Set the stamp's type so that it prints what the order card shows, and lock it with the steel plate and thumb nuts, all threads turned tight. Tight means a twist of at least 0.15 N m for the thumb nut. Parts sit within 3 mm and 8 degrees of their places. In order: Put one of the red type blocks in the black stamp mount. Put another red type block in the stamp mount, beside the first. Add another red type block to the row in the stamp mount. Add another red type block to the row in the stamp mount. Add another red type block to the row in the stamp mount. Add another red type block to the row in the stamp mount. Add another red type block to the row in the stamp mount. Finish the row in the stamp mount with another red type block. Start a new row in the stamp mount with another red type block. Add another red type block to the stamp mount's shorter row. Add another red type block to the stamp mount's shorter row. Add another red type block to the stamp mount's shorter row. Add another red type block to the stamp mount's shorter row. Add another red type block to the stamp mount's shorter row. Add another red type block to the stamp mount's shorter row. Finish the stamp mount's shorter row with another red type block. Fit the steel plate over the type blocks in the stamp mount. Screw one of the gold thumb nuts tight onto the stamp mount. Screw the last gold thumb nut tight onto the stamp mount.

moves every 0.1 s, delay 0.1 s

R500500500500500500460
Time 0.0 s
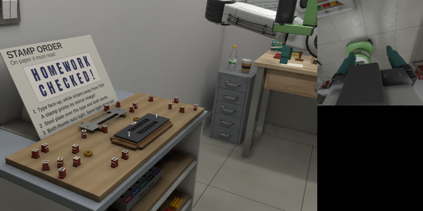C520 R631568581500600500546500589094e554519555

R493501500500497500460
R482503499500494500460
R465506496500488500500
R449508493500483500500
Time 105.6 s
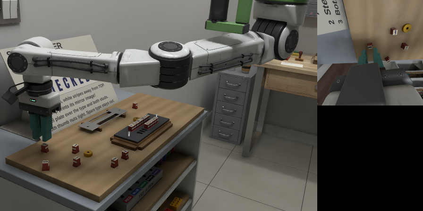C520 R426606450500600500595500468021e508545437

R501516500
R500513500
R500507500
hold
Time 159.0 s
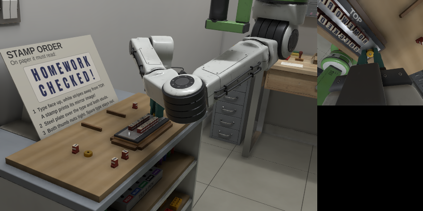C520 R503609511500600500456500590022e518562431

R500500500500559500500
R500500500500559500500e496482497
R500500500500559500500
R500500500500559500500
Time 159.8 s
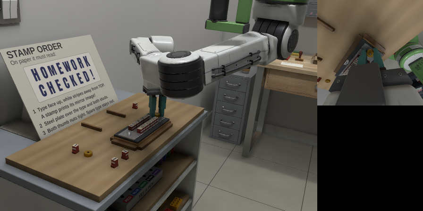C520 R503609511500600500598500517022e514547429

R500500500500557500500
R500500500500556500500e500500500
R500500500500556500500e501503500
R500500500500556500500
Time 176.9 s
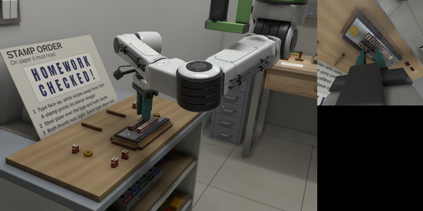C520 R491604495500600501561500421029e526553419

R484500478500451500500e510508495
R484500477499451500500e509506495
R484499478500450500500e508506496
R484500478500450500500e508506496
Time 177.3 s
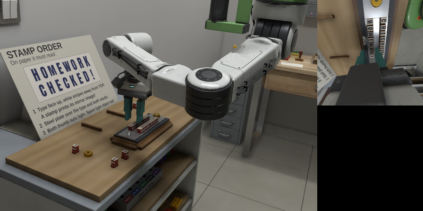C520 R484604485500600500598500482029e530556417

R484500478500451500500e506497495
R484500477500451500500e505490494
R484500477500450500500e504494496
R484500478500450500500
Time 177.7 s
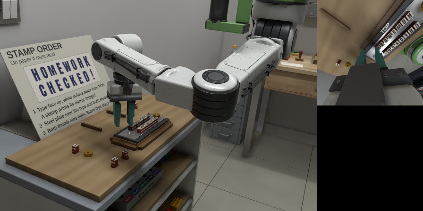C520 R476604476500600500585500553029e532554415

R484499478500450500500
R485499478500450499500
R485500478500451499500e501503500
R484500478499451500500e500501500
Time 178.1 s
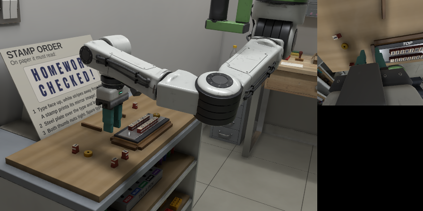C520 R470604468500600501535499594029e533557415

R484499477499450500500e500503501
R484500478500450500500e499505502
R484500478500451500500e498505503
R484501479500453500500e497503503
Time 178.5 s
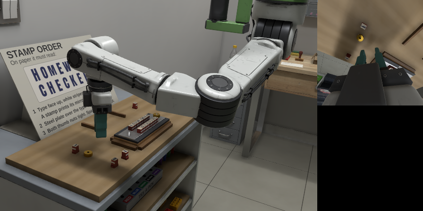C520 R462604457500600500455500589029e533558416

R488507483500462500500
R492513488499473500500
R496510494499486501500
R498503498500495501500
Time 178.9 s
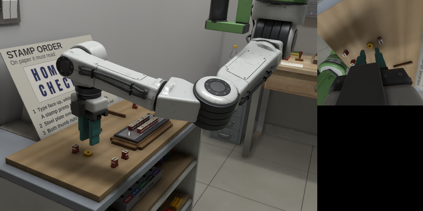C520 R457608451501600500418500557029e532561417

hold
hold
R501511500
R501521499
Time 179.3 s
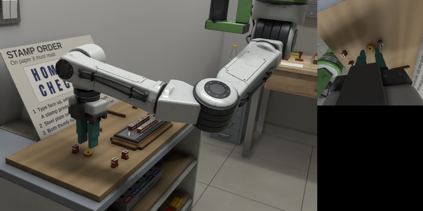C520 R457608450500600501417499555029e532562418

R500521499
R500514500
R500507501
hold
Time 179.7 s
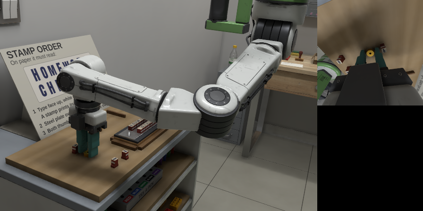C520 R457616450500600501417500555029e533566419

hold
R500500499499500500483
hold
hold
hold
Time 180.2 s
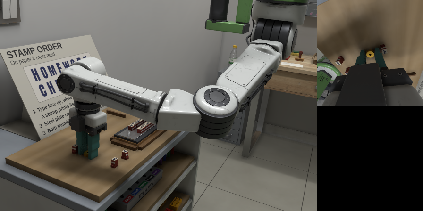C520 R457616450500600500417500555029e533565419

hold
hold
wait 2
R501487500
R502475502500499500500e498487496
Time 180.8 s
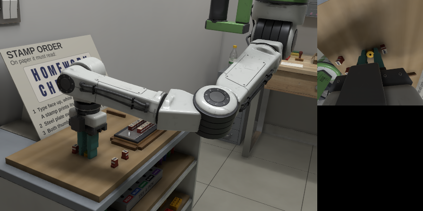C520 R457616450500600500417500555022e533565418

R508471507500491500500e501484493
R515475514501480500500e503482491
R526484523501468500500e508495493
R534492530500458499500e510511498
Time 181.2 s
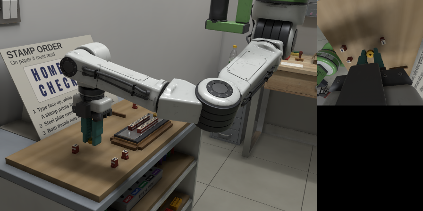C520 R462605454499600500407499537022e535559415

R537498533500454499500e511520501
R537499533501453499500
R533501529501459500500e507517504
R525504523500468500500e504501498
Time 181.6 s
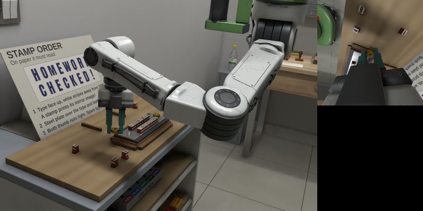C520 R478604467500600500404500472022e539568416

R515504514500480499500e501493496
R507502506e500495498
hold
hold
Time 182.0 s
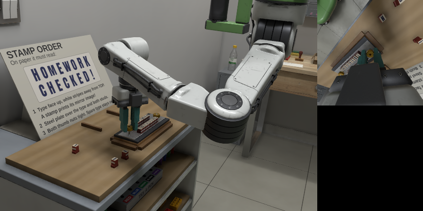C520 R483605472500600500413500450022e539566415

hold
R500502499e501497498
R500505499e502495497
R500506499e501494497
R500506500e501494497
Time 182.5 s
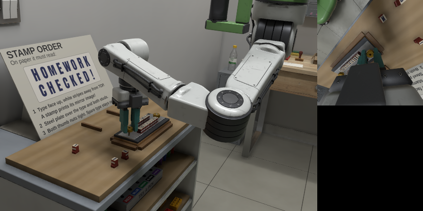C520 R483606472500600500413500450022e540565414

R500505500e501497498
R500504500
hold
hold
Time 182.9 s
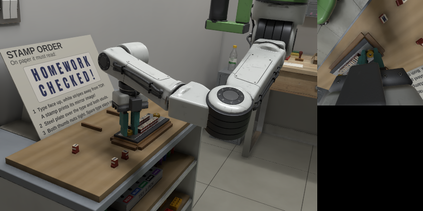C520 R483608472500600500413500450022e540563413

R500501500500524500500
R500501500500548500500e500488495
R500501500500558500500
R500501500500559500500e499485495
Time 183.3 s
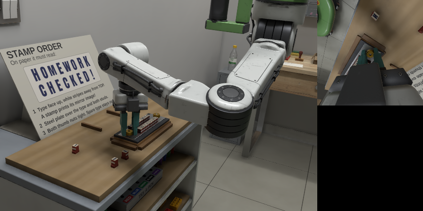C520 R483608472500600500400500492022e539559412

R500501500500560500500
R500501500500560500500e499486496
R500501500500560500500
R500501500500560500500e499487497
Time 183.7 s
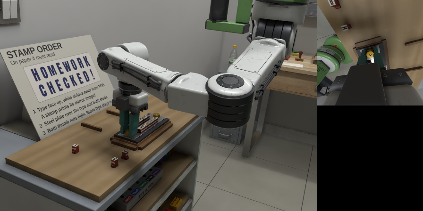C520 R483608472500600500430500571022e538553411

R500501500500559500500
R500501500500559500500e499490498
R501501500500560500500
R501501500500560500500e499488498
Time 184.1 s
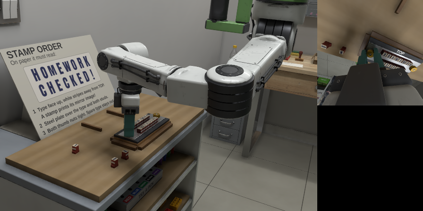C520 R483609472500600500509500600022e538549410

R501501500500560500500
R501501500500559500500
R501501500500559500500e499490499
R501501500500560500500
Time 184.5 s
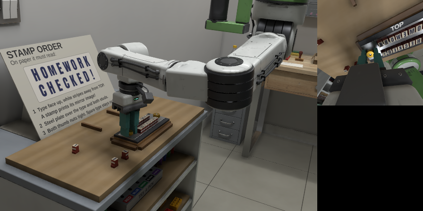C520 R483609472500600500582500558022e537544410

R500501500500560500500
R500501500500560500500e499494500
R500501500500560500500
R500501500500559500500e498491500
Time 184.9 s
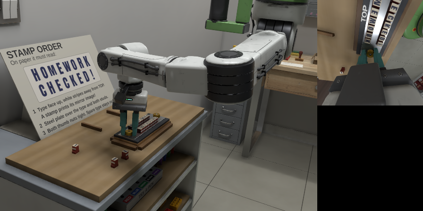C520 R483609472500600500599500485022e537542410

R500501500500559500500
R500501500500559500500
R500501500500559500500e502511500
R500502500500555500500
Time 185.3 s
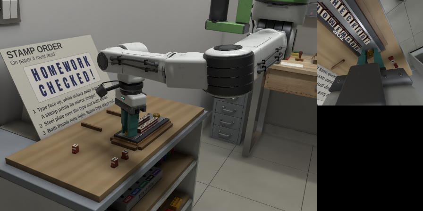C520 R483609472500600500543500410022e537541410

R500501500500535500500
R500501500500514500500
hold
hold
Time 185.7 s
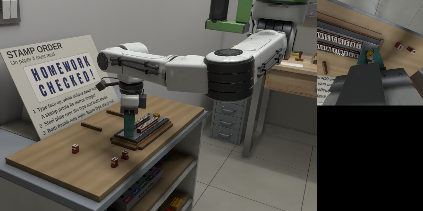C520 R483609472500600500501500400022e537542410

R500502500500500500510
R500502500500500500506
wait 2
R500501500
hold
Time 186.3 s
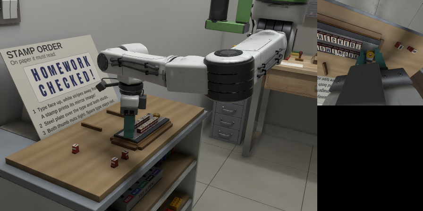C520 R483609472500600500501500400028e537542410

R500499500500495500500
R500499500500475500500
R500499500500454500500e501505500
R500499500500444500500
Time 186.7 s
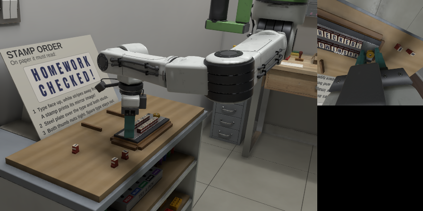C520 R483609472500600500516500401028e537543410

R500499500500442500500
R500499500500441500500e502508500
R501499500500441500500
R500499500500441500500e501507501
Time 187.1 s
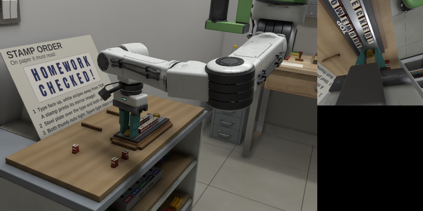C520 R483609472500600500590500456028e538547410

R500500500500441500500
R500500500500441499500
R500500500500441499500e500509502
R500500500500441500500
